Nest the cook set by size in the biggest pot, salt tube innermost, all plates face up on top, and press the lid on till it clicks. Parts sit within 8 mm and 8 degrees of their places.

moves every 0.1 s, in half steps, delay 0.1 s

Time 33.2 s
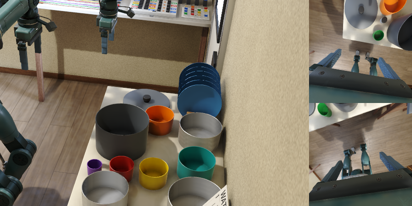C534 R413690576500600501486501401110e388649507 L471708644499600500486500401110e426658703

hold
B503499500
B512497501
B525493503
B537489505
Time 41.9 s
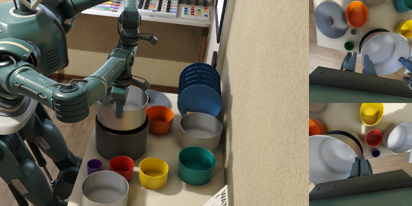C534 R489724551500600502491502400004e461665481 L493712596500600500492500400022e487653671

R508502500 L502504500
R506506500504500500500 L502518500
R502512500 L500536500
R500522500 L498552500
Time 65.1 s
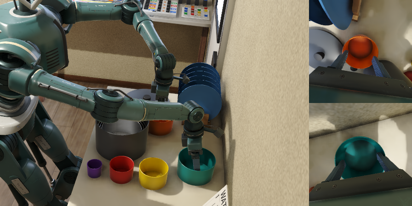C534 R560762540521598498491500400098e481689515 L527755606500600500491500400072e492679669

R500496502
R498476500
R498450500
R492420502
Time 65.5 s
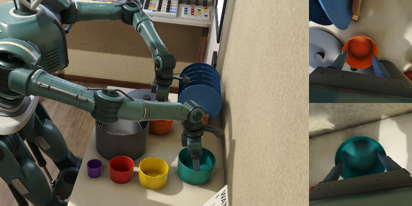C534 R560760540521598498491500400103e481689515 L527755606500600500491500400072e492679669

R484400509
R467394516
R451400525e482434459
R432416532e478438457
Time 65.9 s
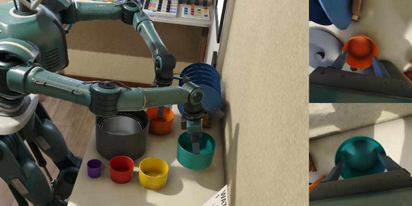C534 R555739542521598498491500400103e479674506 L527755606500600500491500400072e492679669

R418432538
R404452543
R398466547
R394480550
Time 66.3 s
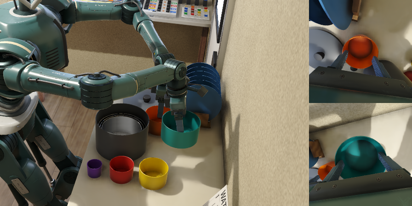C534 R537726551521598498491500400103e474665498 L527755606500600500491500400072e492679669

R394490550
R394496550
R393500552502500502500e496482500
R393502552e500482508
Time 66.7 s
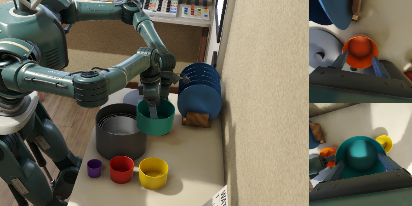C534 R516724561521598497491499400103e472662496 L527755606500600500491500400072e492679669

R394504550e505484516
R408510543
R428516536
R459514520
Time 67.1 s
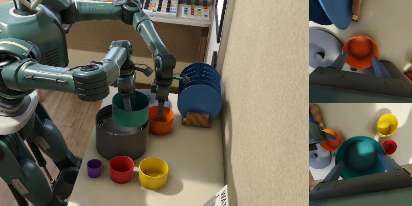C534 R496725570521598498491500400103e473660500 L527755606500600500491500400072e492679669

hold
hold
hold
R502528502
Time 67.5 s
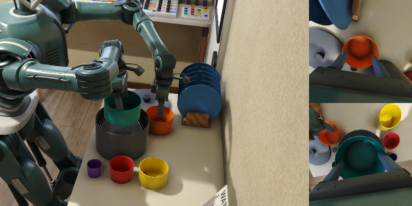C534 R492727572521598498491500400103e474660500 L527755606500600500491500400072e492679669

R504554502500500502500
R502566502
R500558500
R498550500
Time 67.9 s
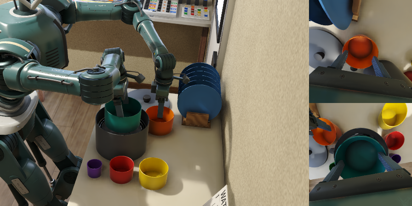C534 R493737572520598498491500400103e476667502 L527755606500600500491500400072e492679669

R498544500
R498542500
R500540500 L500504500
R500540500 L498522500
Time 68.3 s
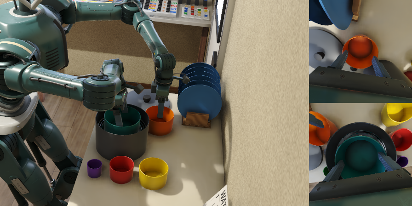C534 R493747572520598498491499400103e477672503 L527755606500600500491500400072e492679669

R500540502 L498540500
R498542500 L498544502
R500538500 L500536500500500500520e502512492
R500526500e502512502 L500522500
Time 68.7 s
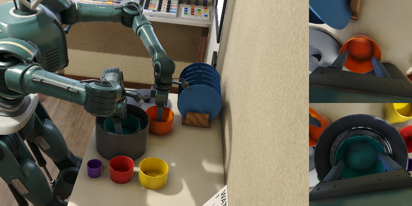C534 R493754572520598497491499400103e478676504 L527762607500600500491500400072e492683668

R500514500500500500490e502500504 L500510498
R500502500500500500490 L500500500
R500496500500500500490 L500496500
R500484500500500500494 L500476500
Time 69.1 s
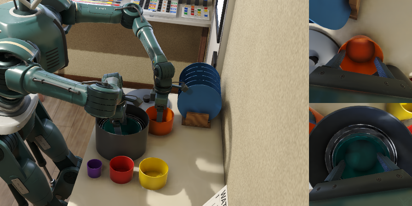C534 R493758572520598498491499400093e478677504 L527765606499600500491500400087e492683667

R500468500 L500452500
R502440496 L498424498
R507420488500500502500 L496404496
R520412469500500506500 L491392490
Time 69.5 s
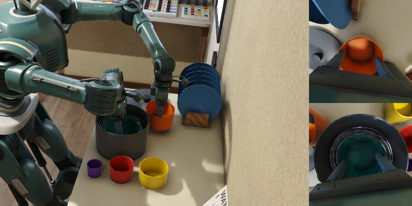C534 R493749572520598498491500400087e476671502 L526753606500600500491500400087e492676670

R535418448500500508468 L485390485
R550440427500500508500 L475394475500500500500
R558466413501500510500 L464402468
R563490407501500510500 L447422453
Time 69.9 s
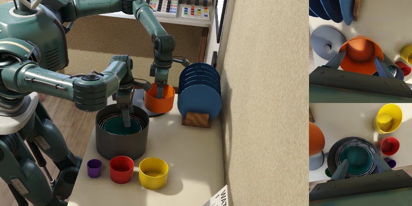C534 R501734560515599499491500400065e468666490 L523731602500600500491500400087e491665669

R563506405499500510500 L435444439e500460464
R561522405499500510500 L424478430
R559534409500500508500 L420504428
R552558421500500508500 L418522426
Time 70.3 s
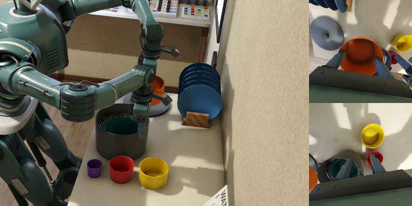C534 R512735543508600499491500400055e464668484 L511721592500600500491500400087e491660664

R541576438500500508500 L422528430
R524582461498500508500e513532511 L435534439
R513574479498500506500 L450534455e504510454
R506544494 L471522476
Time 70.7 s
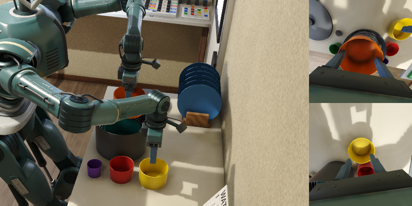C534 R521751529500600500491500400055e465676484 L494728576500600500491500400087e492662649

hold
R498504502
R500500502
hold
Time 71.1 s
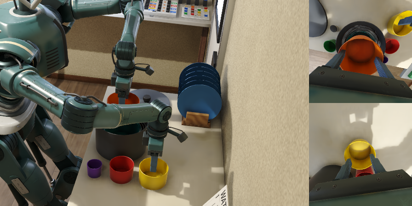C534 R521755528500600500491500400055e466677485 L491729574500600500491500400087e493662648

L500500498
L500518500
L498544500
L498560502500500502500
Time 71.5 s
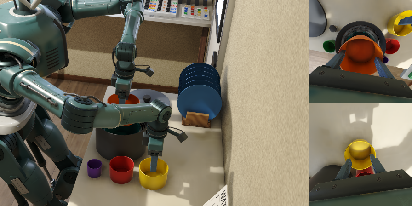C534 R521755528500600499491499400055e466677485 L491733574500600500491500400087e493664648

L500560502
L500552500
L500544500
R500514500 L500540500
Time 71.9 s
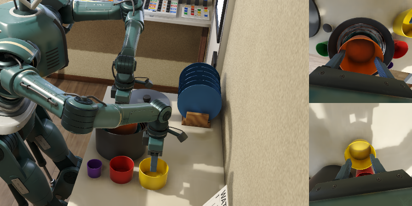C534 R521755528500600499491500400055e466677485 L491745574499600500491500400087e494670647

R500534500 L500540500
R500544500 L500538500
R500540500502500500520 L500538500
R500526500 L500538500
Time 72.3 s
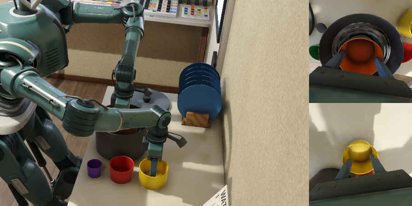C534 R521762528500600500491500400060e467681486 L491753574499600500491500400087e494675646

R500514500 L498538500
L500530500
R500502500 L500518500500500500490
R500486500 L502506500500500500490
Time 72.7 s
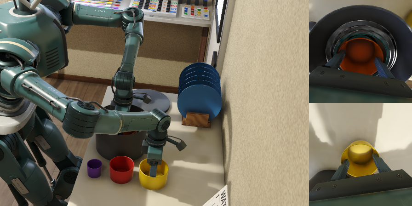C534 R521764528500600500491500400071e467681486 L491759574499600500491500400081e494679645

R500464500 L500498500500500500491
R500432500 L500486500
R500408500 L500472500
R498394504 L498450506500504500500
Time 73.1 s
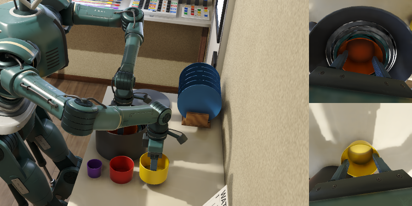C534 R521752528500600500491500400071e465676484 L491757574499600500491500400072e494677645

R493392512 L497430516500512500500e497450522
R478400533 L494418536500524500500e496446542
R465412554 L489416555500534500460e493450560
R452434573 L486420569500540500460e488452575
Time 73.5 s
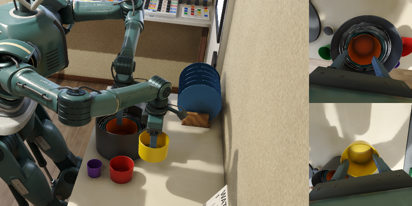C534 R518733533500600501491501400071e463669483 L490743579499600500479500402072e494670650

R442460585 L484428575502540500460
R439482591 L482436581502540500464
R439494593 L481446589502540500500
R437504595e530482546 L479478591500542500500
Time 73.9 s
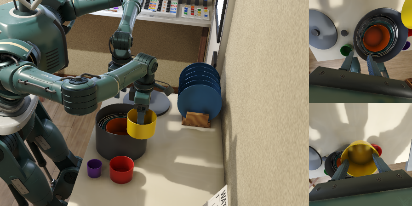C534 R505725553500600500491500400071e467663489 L486727598500600500449500414031e489660672

R437506593e533484552 L479516587500542500500
R442512583 L484558571502540502500
R454520569 L489586549502540502500
R472518542 L493602528502540500500
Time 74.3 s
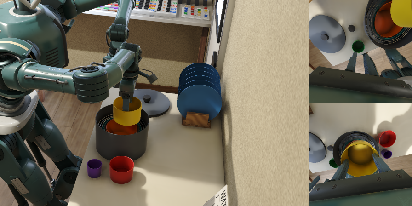C534 R493728570500600500491500400071e474661500 L482737612499600500426500433022e484666686

R489510517 L495604516500540500500
L496594508500536500500e506548498
L498580504500530500500e507534488
R500498500 L500552502500520498500e505522490
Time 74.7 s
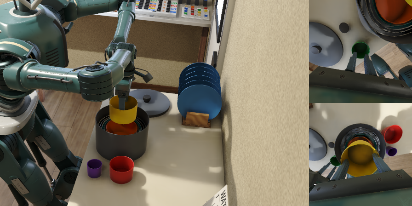C534 R492729573500600500491500400071e475662501 L482756615499600500411500454022e486676686

L500522500
hold
hold
R498530502500500502500
